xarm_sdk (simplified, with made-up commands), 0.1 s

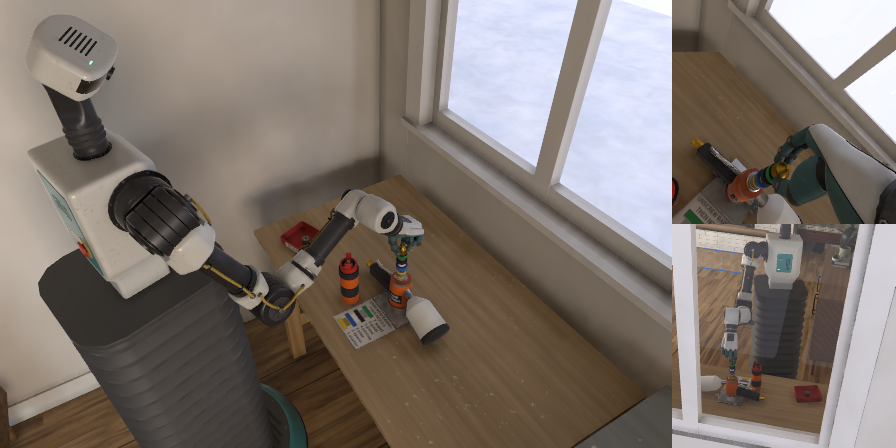R 552 -284 242, 2 0 -100, 100 -5 2, 16, tips 13 30 124, 25 60 125, 7 63 125, -10 43 56, -22 41 51. Base. Camera -222 -911 1213, 49 56 -66, 72 -69 -5
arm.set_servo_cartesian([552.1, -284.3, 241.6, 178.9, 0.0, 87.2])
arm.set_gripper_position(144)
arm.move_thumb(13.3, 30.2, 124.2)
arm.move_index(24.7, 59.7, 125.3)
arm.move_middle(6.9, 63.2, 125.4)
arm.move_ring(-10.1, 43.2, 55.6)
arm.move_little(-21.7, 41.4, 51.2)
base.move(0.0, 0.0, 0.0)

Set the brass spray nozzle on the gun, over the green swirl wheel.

arm.set_servo_cartesian([552.0, -284.3, 240.0, 179.2, 0.2, 57.7])
arm.set_gripper_position(15)
arm.move_thumb(16.2, 51.1, 117.3)
arm.move_index(23.0, 53.0, 123.0)
arm.move_middle(5.8, 51.2, 120.1)
arm.move_ring(-10.0, 42.8, 55.6)
arm.move_little(-21.3, 41.4, 51.2)
base.move(0.0, 0.1, 0.0)
